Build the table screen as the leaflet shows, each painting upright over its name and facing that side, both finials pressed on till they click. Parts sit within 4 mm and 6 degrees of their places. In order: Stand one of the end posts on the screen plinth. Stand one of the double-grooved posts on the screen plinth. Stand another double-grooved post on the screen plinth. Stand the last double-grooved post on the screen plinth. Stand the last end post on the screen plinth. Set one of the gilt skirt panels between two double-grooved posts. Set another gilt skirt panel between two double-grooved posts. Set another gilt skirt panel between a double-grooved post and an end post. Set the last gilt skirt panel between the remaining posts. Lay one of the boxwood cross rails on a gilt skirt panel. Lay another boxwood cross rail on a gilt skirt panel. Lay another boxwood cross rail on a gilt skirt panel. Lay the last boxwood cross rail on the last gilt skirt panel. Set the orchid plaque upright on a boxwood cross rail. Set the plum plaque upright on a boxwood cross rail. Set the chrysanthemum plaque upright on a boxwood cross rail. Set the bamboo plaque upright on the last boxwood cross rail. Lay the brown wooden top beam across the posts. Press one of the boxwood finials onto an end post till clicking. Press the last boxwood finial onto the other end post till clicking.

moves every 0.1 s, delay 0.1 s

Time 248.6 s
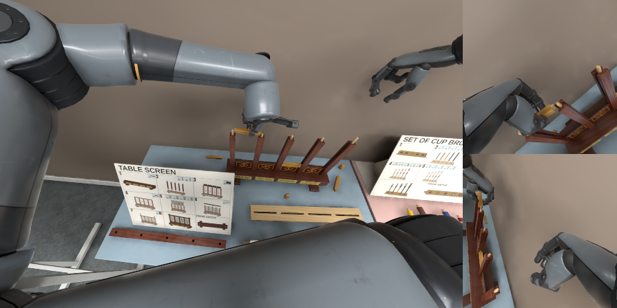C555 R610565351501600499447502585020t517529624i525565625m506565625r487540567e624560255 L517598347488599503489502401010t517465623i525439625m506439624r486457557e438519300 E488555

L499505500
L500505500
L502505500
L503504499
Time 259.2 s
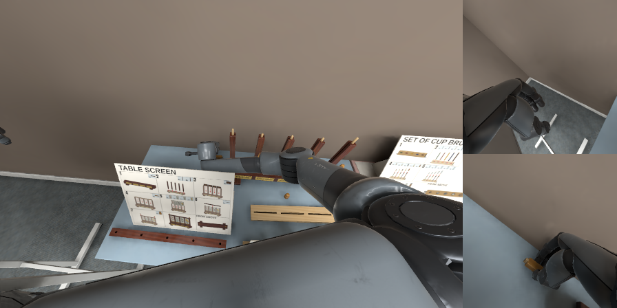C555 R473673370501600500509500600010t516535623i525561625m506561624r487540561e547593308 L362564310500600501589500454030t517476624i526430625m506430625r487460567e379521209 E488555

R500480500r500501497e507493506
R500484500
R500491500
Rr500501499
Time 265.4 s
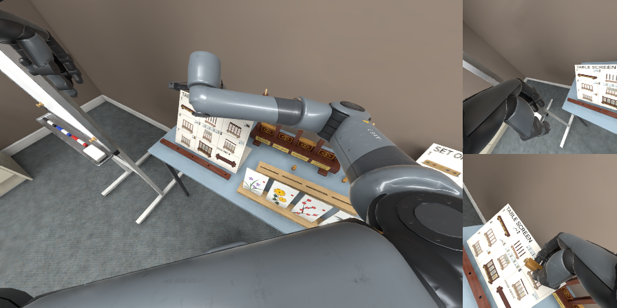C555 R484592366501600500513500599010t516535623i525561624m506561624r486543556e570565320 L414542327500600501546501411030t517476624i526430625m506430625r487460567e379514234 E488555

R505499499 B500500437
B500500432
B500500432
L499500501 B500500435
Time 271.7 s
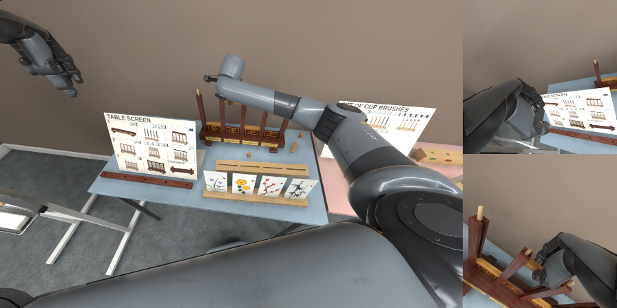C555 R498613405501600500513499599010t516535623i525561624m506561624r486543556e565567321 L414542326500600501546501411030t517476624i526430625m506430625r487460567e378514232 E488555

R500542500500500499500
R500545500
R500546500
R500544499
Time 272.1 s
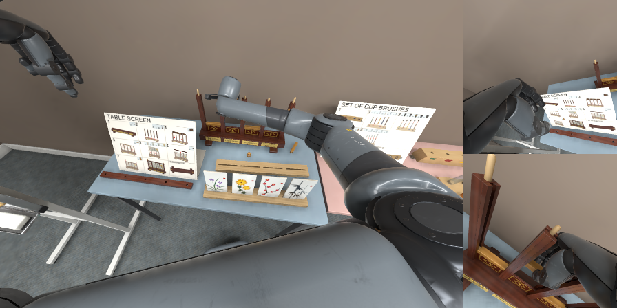C555 R498633405502600500513500599010t516535623i525561624m506561624r486543556e561575319 L414542326500600501546501411030t517476624i526430625m506430625r487460567e377514232 E488555

R500540499e491513495
R500532500e492509497
R500522500t504524491i499486495m500487494
R500512500t501508498i500495499m500495499
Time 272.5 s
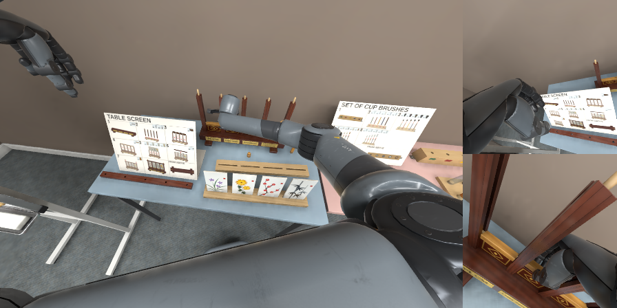C555 R498646405502600500513500599010t516535623i525561624m506561624r486543556e558579318 L414542326500600501546501411030t517476624i526430625m506430625r487460567e378514232 E488555

R501505500t500499500i500501500m500501500
Ri500502500
Rt500499500i500502500m500502500
R500500500t500499500i500502500m500502500
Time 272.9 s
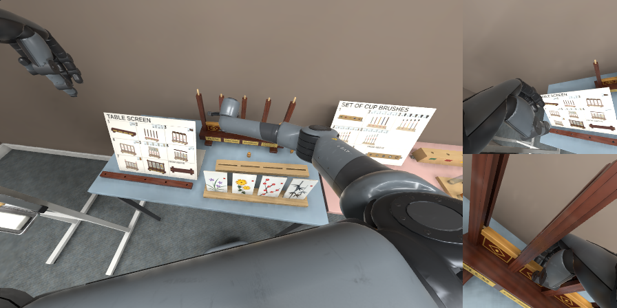C555 R498648405502600500513499599015t516532624i525563624m506563625r486543556e557580317 L414542326500600501546501411030t517476624i526430625m506430625r487460567e378514232 E488555

Rt500493500i501505500m500506500r500499502
Rt501490499i501508500m500508499r500499505
Rt501493500i501506500m500505500r500499505
Ri500502500r500499505
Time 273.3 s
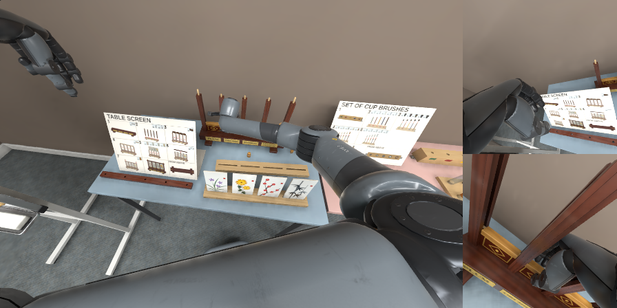C555 R498648405502600500513499599028t516525623i526569624m506569624r487542559e557580317 L414542326500600501546501411030t517476624i526430625m506430625r487460567e378514232 E488555

Rr500499505
R500497500r500499505
R500492499
R500486495r500499502
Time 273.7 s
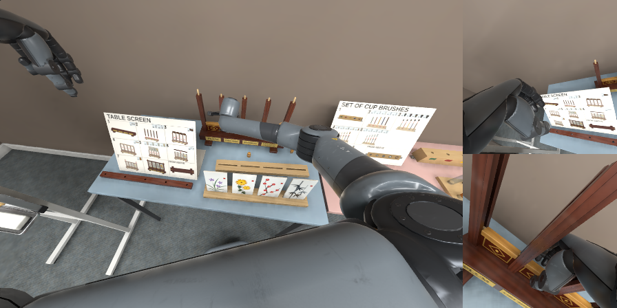C555 R498647405502600500513499599030t517523624i526570624m506570625r487541566e558580317 L414542326500600501546501411030t517476624i526430625m506430625r487460567e378514232 E488555

R500482488i500501500
R499481477499500500500t500496500i500504500m500504500
R498484466
R503490460498498499500i500503500e527499493
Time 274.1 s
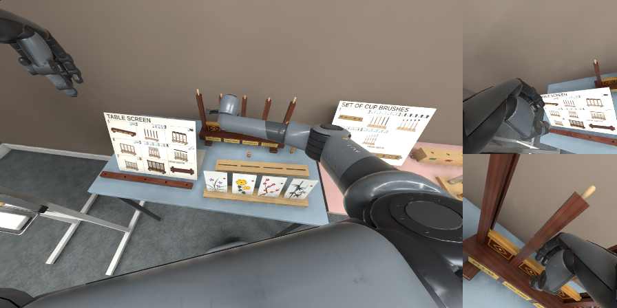C555 R498640397502600500513499599034t517522624i526572624m506572625r487540567e563579317 L414542326500600501546501411030t517476624i526430625m506430625r487460567e378514232 E488555

R512496458496497499500e531498491
R522502460494495498500e536498488
R531506463492493498500
R538508468491490499500
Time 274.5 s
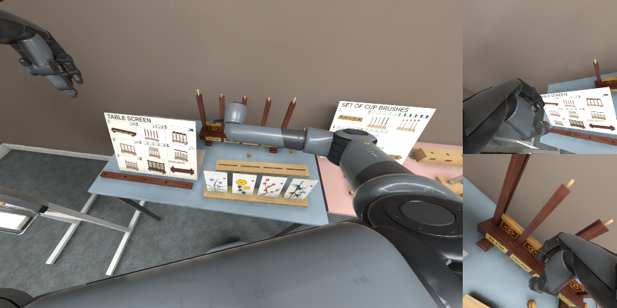C555 R504639380504600495507505600038t517519624i526574624m506574625r487540567e577579313 L414542326500600501546501411030t517476624i526430625m506430625r487460567e378514232 E488555

R541509474490487500500
R545510480489484500500
R548510486488481501500
R550509491488480503500e531472483
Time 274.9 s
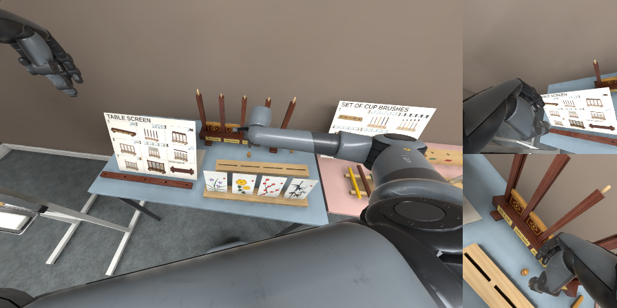C555 R526643368507598479482522596038t517519624i526574624m506574625r487540567e599571302 L414542327500600501546501411030t517476624i526430625m506430625r487460567e377514232 E488555

R551510495489479504500
R552511497492479504500
R552511500495480505500
R551512502499482506500
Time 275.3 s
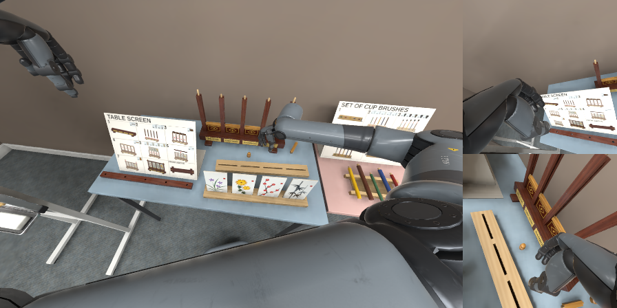C555 R549648366510595470452531582038t517519624i526574624m506574625r487540567e609562295 L414542326500600501546501411030t517476624i526430625m506430625r487460567e377514232 E488555

R551514503503484507500
R550515505505485507500
R550515506506485507500
R547515511507486506500
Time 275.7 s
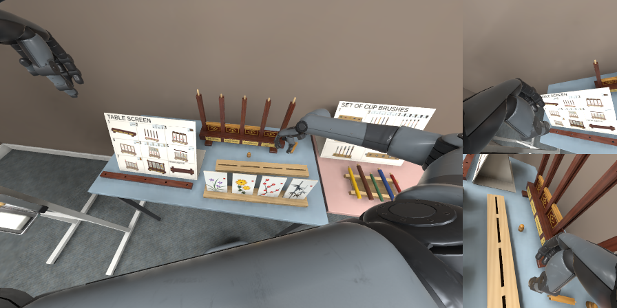C555 R568654368506597476433522571038t517519624i526574624m506574625r487540567e612560291 L414542327500600501546501411030t517476624i526430625m506430625r487460567e377514232 E488555

R541515518509487505500
R533514524510489503500
R527513528511491502500
R519511525509493501500
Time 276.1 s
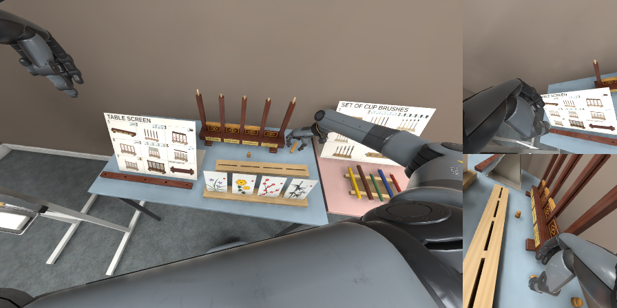C555 R586661378501600492419506558038t517519624i526574624m506574625r487540567e608570293 L414542326500600501546501411030t517476624i526430625m506430625r487460567e377514232 E488555

R513508518507496500500
R507503511
hold
hold
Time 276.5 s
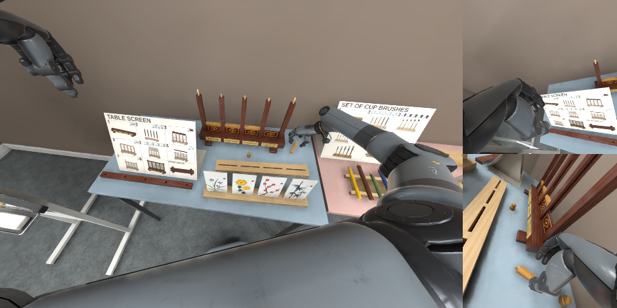C555 R590663384501600498417502555038t517519624i526574624m506574625r487540567e603574296 L414542326500600501546501411030t517476624i526430625m506430625r487460567e377514232 E488555

R501500499501500500500
hold
R500500500
hold
hold
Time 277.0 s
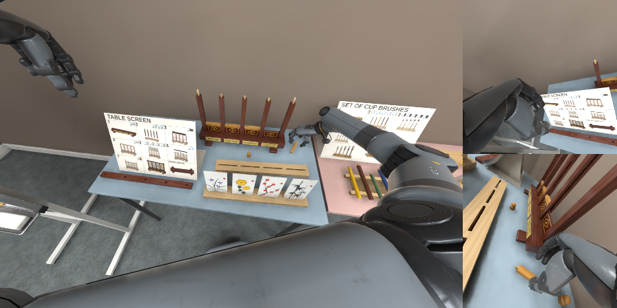C555 R590663384501600499417501555038t517519624i526574624m506574625r487540567e604574296 L414542326500600501546501411030t517476624i526430625m506430625r487460567e377514232 E488555

R500504500
R499509500
R499515500
R499519501t500505500i500498500m500497500
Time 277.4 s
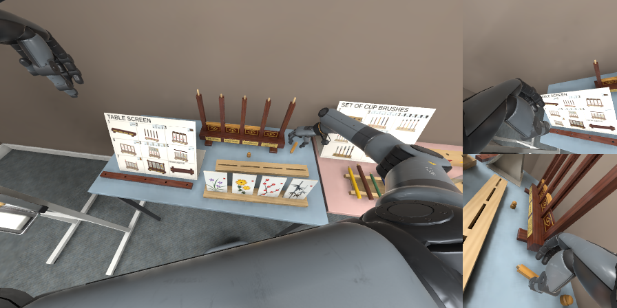C555 R590667384501600499417501556038t517519624i526574624m506574625r487540567e601576297 L414542327500600501546501411030t517476624i526430625m506430625r487460567e377514232 E488555

R499520501t500507500i500496500m500495500
R499517500m500495500
R500511500t500506500i500496500m500495500
R500507500t500505500i500496500m500495500
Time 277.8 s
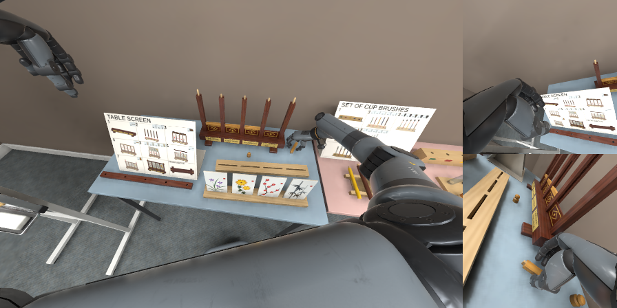C555 R589674384501600499417501555026t517526624i526570624m506568625r487540567e596581299 L414542326500600501546501411030t517476624i526430625m506430625r487460567e377514232 E488555

Rt500504500i500496500m500495500
Rt500505500i500496500m500495500
Rt500505500i500496500m500495500
Rt500505500i500496500m500495500
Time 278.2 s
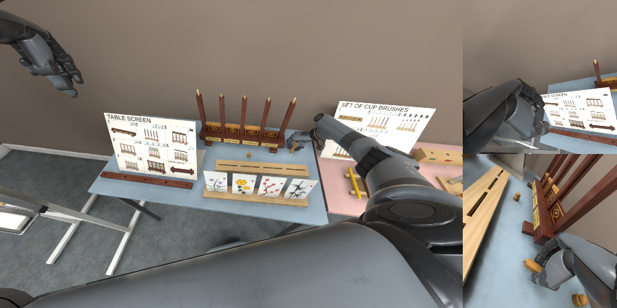C555 R589675384501600499417501555015t517532624i525565624m506562625r487540567e595581300 L414542326500600501546501411030t517476624i526430625m506430625r487460567e377514232 E488555

Rt500500499i500496500m500499499
Ri500495500m500500499
Rt501509497i500498499m500495498
Rt502523492i499493497m500489496r500500498
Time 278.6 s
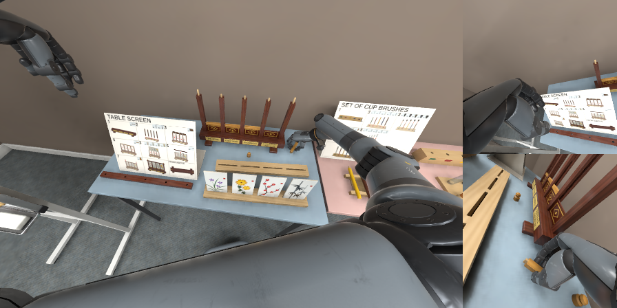C555 R589675384501600499417501555013t517532623i525561625m506561624r487540567e595581300 L414542326500600501546501411030t517476624i526430625m506430625r487460567e377514232 E488555

Rt504534486i499488495m500484493r500500497
Rt504534485i499484494m500483492
R500496500r500500497e503495502
R500492500r500500497e507492499
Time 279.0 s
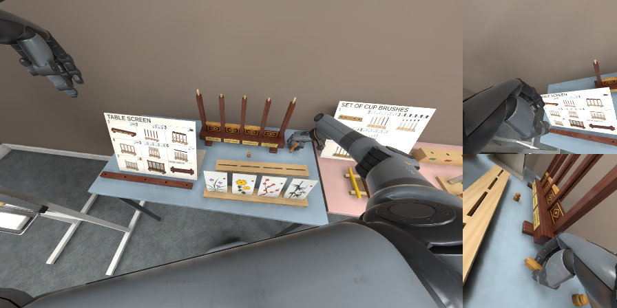C555 R589675384501600499417501555010t517535623i525562624m506561625r487540564e595581300 L414542326500600501546501411030t517476624i526430625m506430625r487460567e377514232 E488555

R501484500500499500500m500482491r500500497e513490495
R500479499r500500497
R500479499
R500485499r500501497
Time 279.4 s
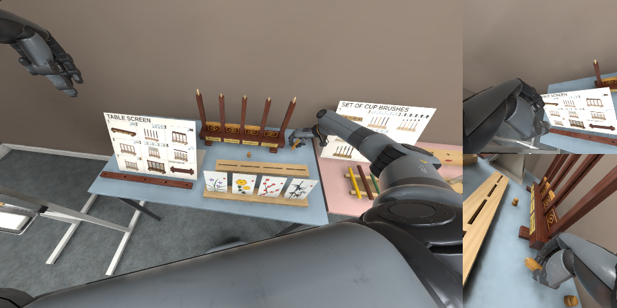C555 R589666384501600499416502555010t517535623i525562624m506561625r487540560e601575297 L414542326500600501546501411030t517476624i526430625m506430625r487460567e377514232 E488555

R500492500
hold
Rr500501499
hold
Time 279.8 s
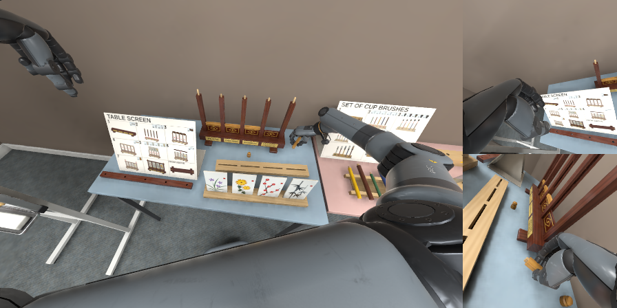C555 R589664384501600499416502555010t517535623i525562624m506561625r487541557e603574296 L414542326500600501546501411030t517476624i526430625m506430625r487460567e377514232 E488555

hold
Rt505532485r500501499
R500496498500501500500
R500491495500503500500
R499482490500507500500
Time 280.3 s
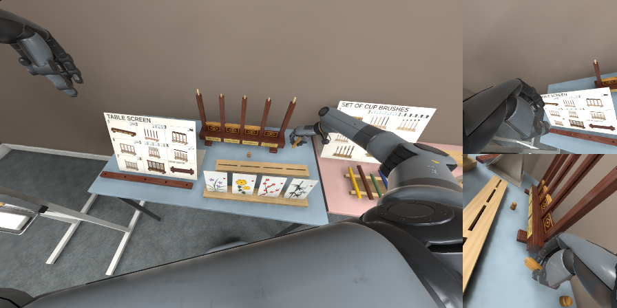C555 R589663383501600499417501556010t517535623i525562624m506561625r486543556e603574296 L414542326500600501546501411030t517476624i526430625m506430625r487460567e378514232 E488555

R497472484500510500500
R494463482500511500500
R489457483500512500500
R483456487500511500500
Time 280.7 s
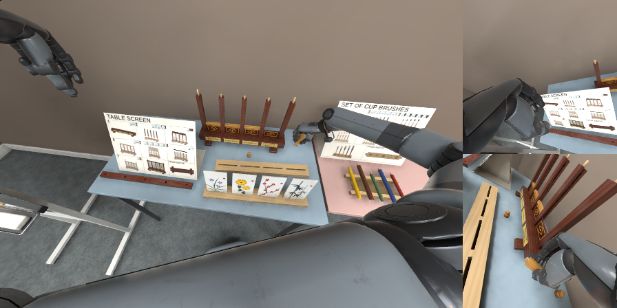C555 R587647377502600500428502570010t517535623i525562624m506561625r486543556e616556285 L414542327500600501546501411030t517476624i526430625m506430625r487460567e377514232 E488555

R478456491499509501500
R476456494499509501500
R476455497500509500500
R476455501500511500500
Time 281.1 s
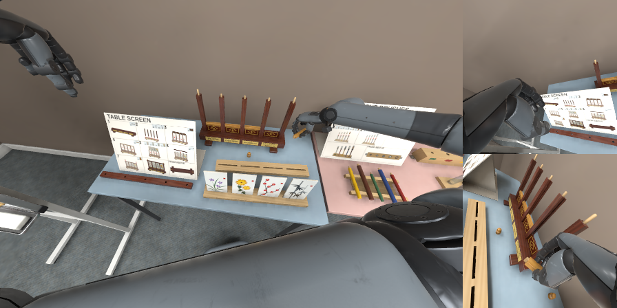C555 R578630374502600499438502578010t517535623i525562624m506561625r486543556e619544281 L414542326500600501546501411030t517476624i526430625m506430625r487460567e378514232 E488555

R478455504500514501500
R479455509500516501500
R479456513500518500500
R478460517500520500500e495502513
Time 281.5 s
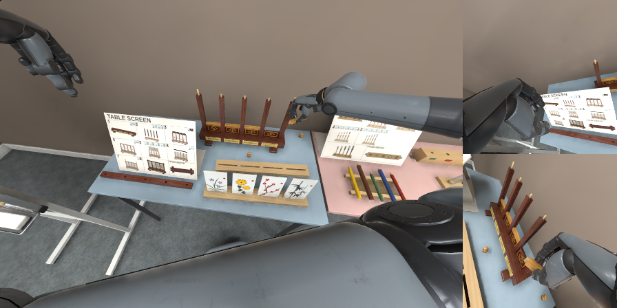C555 R568609377502600500456501590010t517535623i525562624m506561625r486543556e619536279 L414542327500600501546501411030t517476624i526430625m506430625r487460567e377514232 E488555

R478464523500521500500
R477471528500521500500
R476479533500521500500m500481490
R478486532501519500500
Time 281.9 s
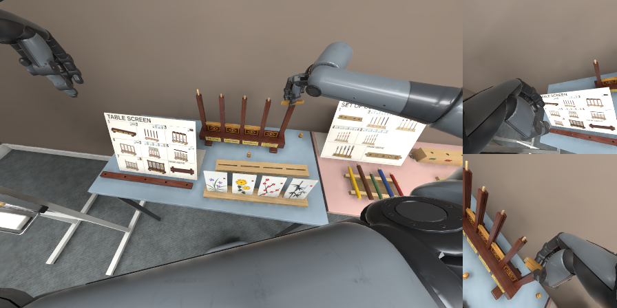C555 R557594390502600499491501600010t517535623i525562624m506561625r486543556e613544292 L414542327500600501546501411030t517476624i526430625m506430625r487460567e377514232 E488555

R483495526501515500500
R489501516500510500500
R495504507500505500500
R499504502
